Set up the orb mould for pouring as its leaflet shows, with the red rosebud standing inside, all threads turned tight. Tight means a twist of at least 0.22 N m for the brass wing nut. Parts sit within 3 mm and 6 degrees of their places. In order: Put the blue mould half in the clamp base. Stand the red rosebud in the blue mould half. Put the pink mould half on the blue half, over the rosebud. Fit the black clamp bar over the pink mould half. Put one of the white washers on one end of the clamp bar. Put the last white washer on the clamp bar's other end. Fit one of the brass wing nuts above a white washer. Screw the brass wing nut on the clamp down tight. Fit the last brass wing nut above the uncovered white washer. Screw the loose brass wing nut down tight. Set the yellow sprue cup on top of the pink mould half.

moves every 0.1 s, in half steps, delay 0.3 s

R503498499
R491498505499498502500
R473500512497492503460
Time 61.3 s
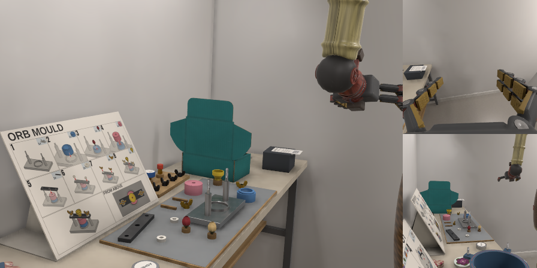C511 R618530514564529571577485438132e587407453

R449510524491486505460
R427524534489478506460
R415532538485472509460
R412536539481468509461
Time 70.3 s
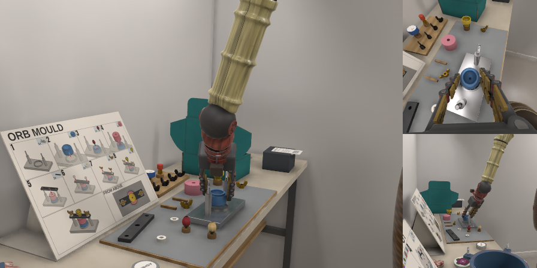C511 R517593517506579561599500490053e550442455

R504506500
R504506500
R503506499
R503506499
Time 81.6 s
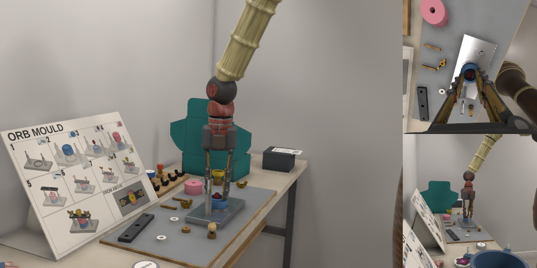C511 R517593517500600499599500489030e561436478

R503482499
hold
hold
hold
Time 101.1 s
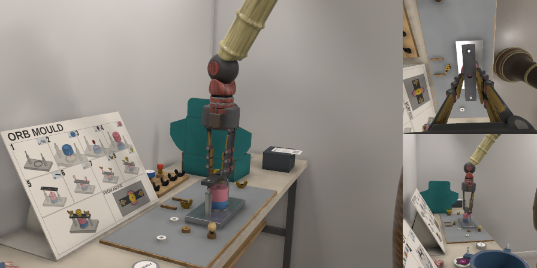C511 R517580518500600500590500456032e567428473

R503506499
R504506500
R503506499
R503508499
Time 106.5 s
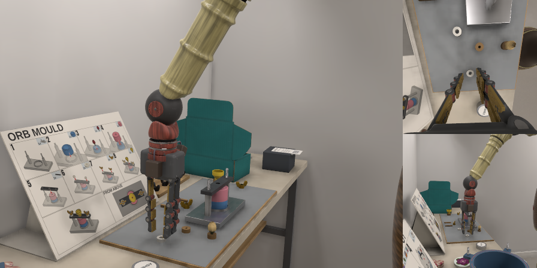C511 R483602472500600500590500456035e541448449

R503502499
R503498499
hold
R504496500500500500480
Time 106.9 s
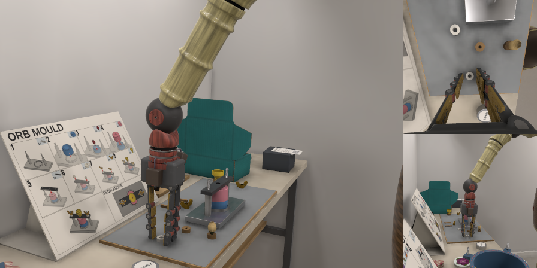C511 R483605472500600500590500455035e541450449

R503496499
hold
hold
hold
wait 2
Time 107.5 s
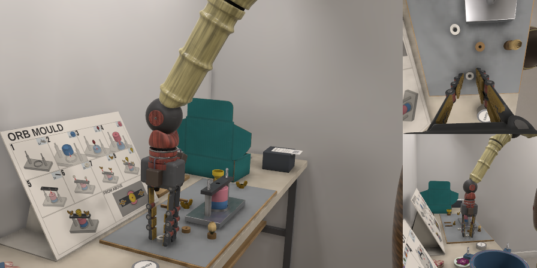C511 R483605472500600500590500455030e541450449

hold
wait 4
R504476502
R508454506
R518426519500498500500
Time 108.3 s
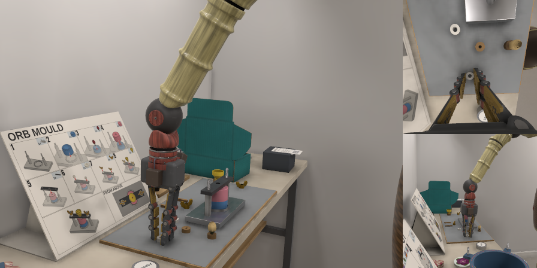C511 R483605472500600500590500455020e541450449

R532414531
R543412547
R555420556498498499500
R561430565
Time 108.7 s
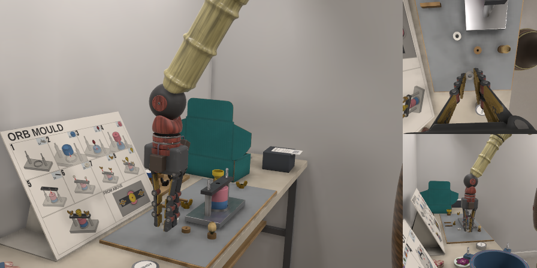C511 R485595475499600500590501456020e543443449

R564438569501498498500
R566448569
R565456567501498498500
R557470559
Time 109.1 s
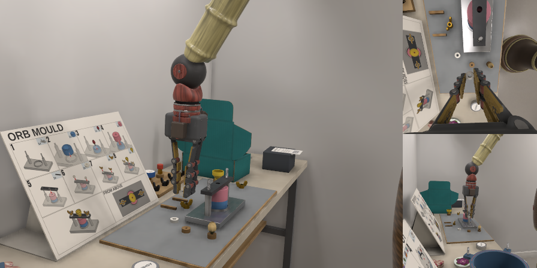C511 R497580487499600499590501457020e554429455

R546486546
R528502527
R513514510
R504512502
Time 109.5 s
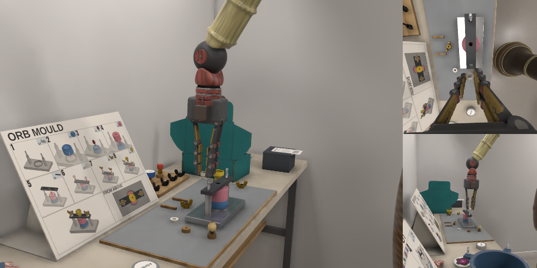C511 R509572500499600499591500458020e563422461

hold
hold
hold
hold
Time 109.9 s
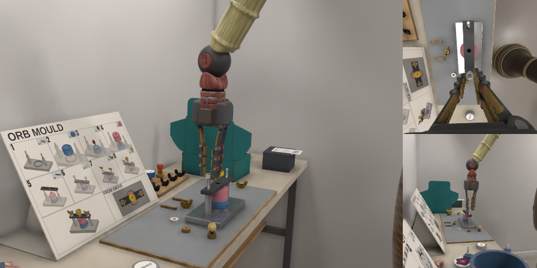C511 R511575503500600500591500458020e564423464

hold
R503498499
R501502498
R501504498
R501506498
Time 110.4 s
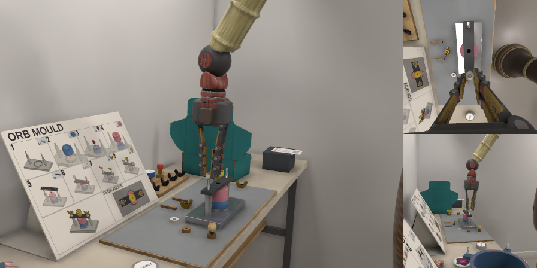C511 R511575503500600500591500458020e564423464

R503508499
R504508500
R504508500
R503506499
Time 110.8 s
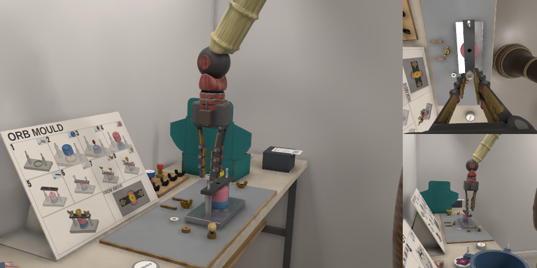C511 R510576503500600500591500458020e563424464

R503506499
R502506501
R503508499
R503508499
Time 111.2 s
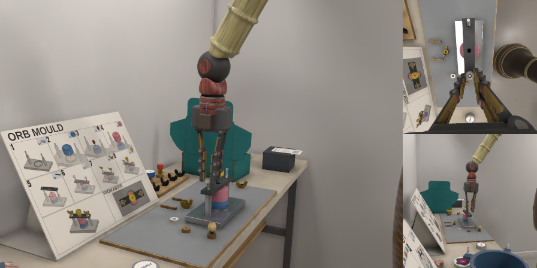C511 R511579503500600500591500458020e563426465

R503506499
R503506499
R503508499
R504508500
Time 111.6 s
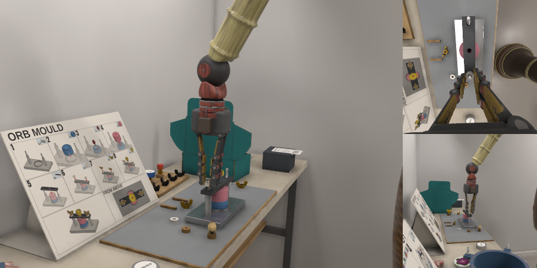C511 R511581503500600500591500458020e562427465

R504504500
hold
hold
R503496499500500500511
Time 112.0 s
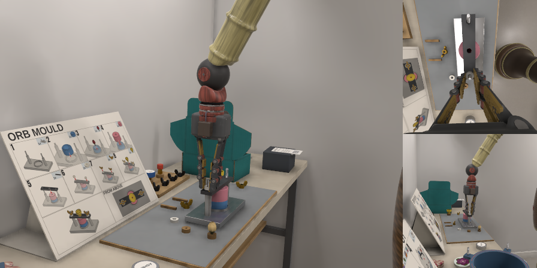C511 R511583503500600500591500458020e561429466

hold
hold
hold
hold
hold
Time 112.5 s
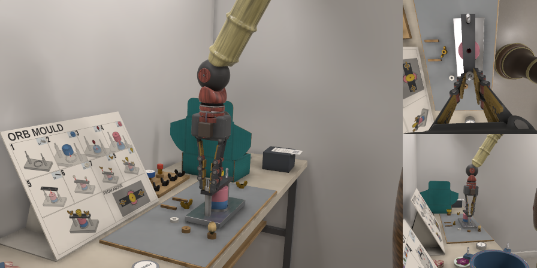C511 R511583503500600500591500458023e561429466

hold
hold
R502476501
R500454500500502500500
R496432500502514501500
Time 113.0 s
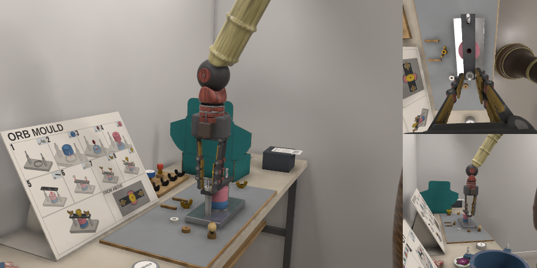C511 R511583503500600500591500458031e561429466

R489432495500528500500
R471450496500536500500
R454484496500540500504
R440524494500550500500
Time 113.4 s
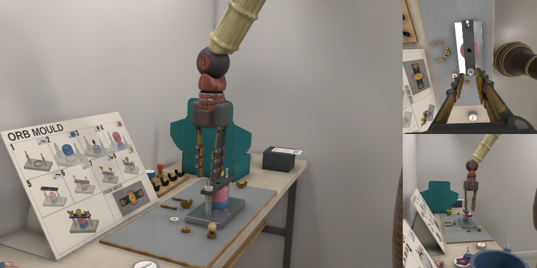C511 R510574503500600500588501452031e563424464

R432552495500562500500
R440576494500568500500
R451584497501568503500
R471582496501560503500
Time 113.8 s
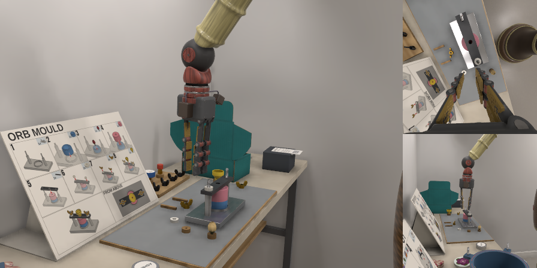C511 R497575502501600500562500422031e557429462

R486572496501546503500
R498554499501528503500
R503534499501512503500
R502512501501504503500
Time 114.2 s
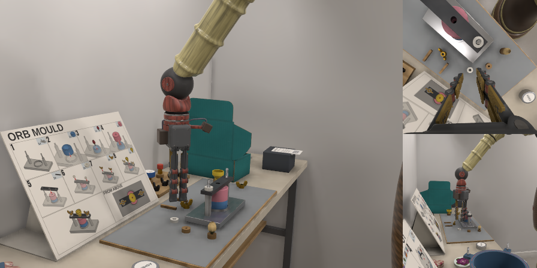C511 R489591501501600500527500404035e550442463

hold
hold
hold
R504508500499500502500
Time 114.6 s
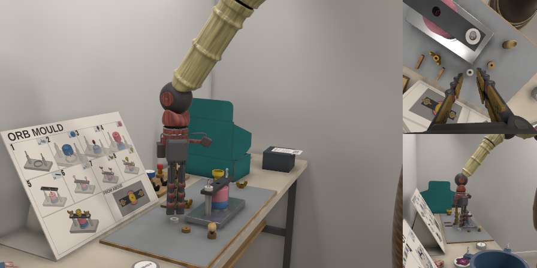C511 R489598501501600501518501402035e548449464

R504520500497500501500
R504528500
R502524501
R503518499
R503510497
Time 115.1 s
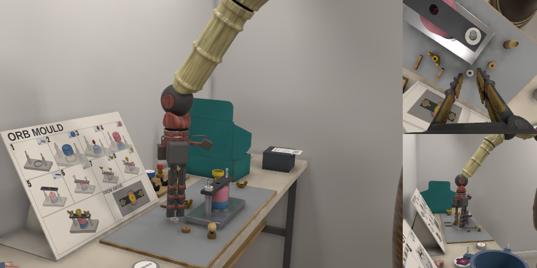C511 R489600501500600500518500402035e548451465

hold
R503498499
hold
R503496499499500502480
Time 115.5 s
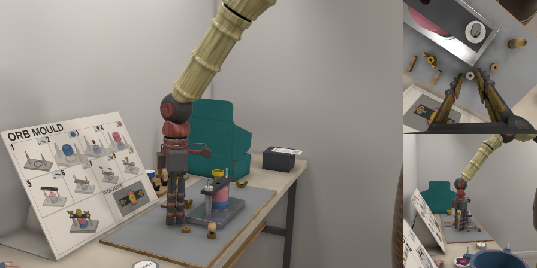C511 R489605501500600500518500402035e547455465

R503496499
hold
hold
hold
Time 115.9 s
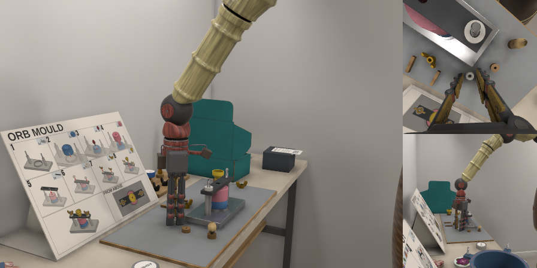C511 R489605501500600499518500402035e547455465

hold
hold
hold
hold
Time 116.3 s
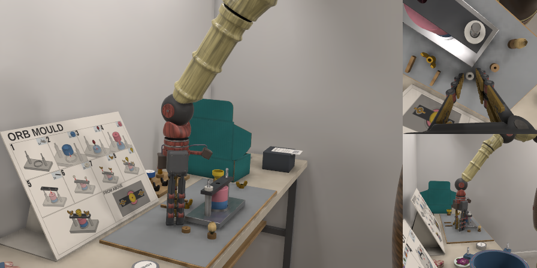C511 R489605501499600499518499402029e547455466

hold
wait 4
R504476500
R506452501
R508420506
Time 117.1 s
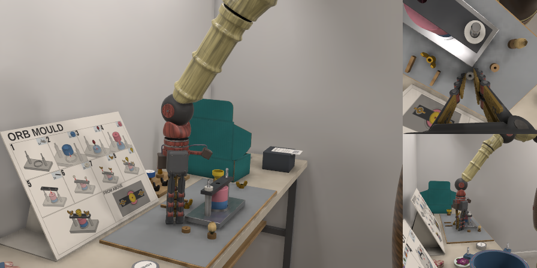C511 R489605501499600499518499402020e547455466

R517404512501500498500
R529396523
R542402533
R557416546
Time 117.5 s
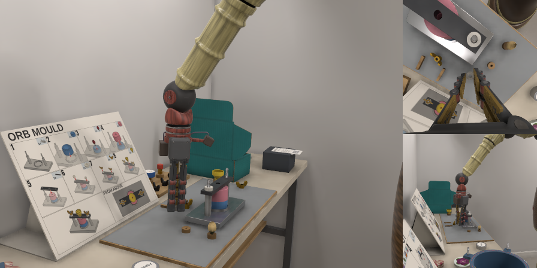C511 R490592503499600500518500402020e551444464

R567432557
R577450565
R580464569501500498500
R584480568
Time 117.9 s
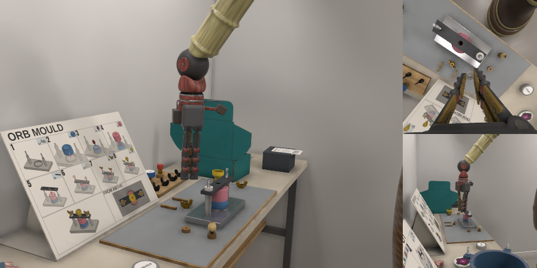C511 R499576510499600500518500402020e558432466

R581490565
R569500558
R556510543
R534520523
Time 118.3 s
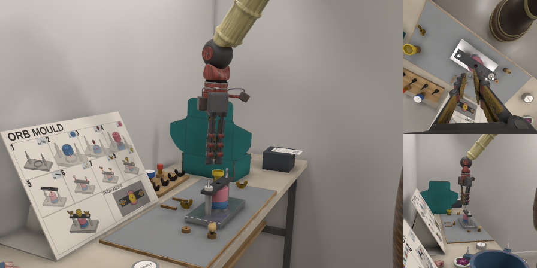C511 R515570524500600500518500402020e568425472

R514520508
R504512502
hold
hold
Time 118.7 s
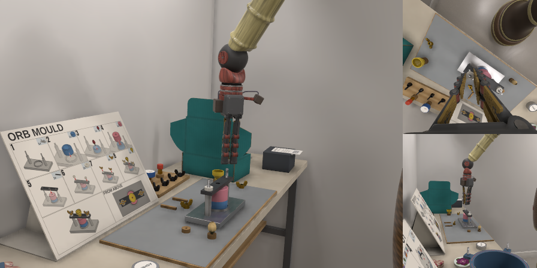C511 R525574532500600500518500402020e573427479

hold
hold
hold
R502500501
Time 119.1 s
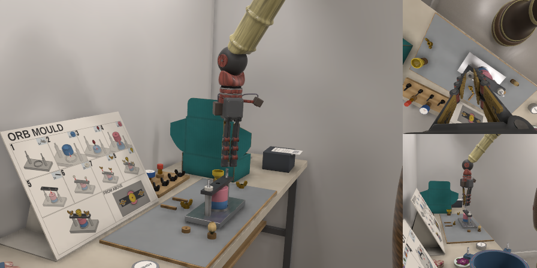C511 R525574532500600500518500402020e573428479

R500504500
R500506500
R502508501
R504508500
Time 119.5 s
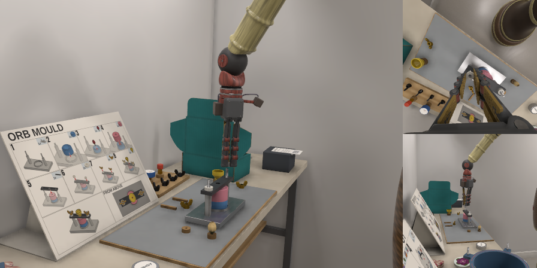C511 R525575533500600500518500402020e573428479

R504508500
R503506499
R503506499
R503506499
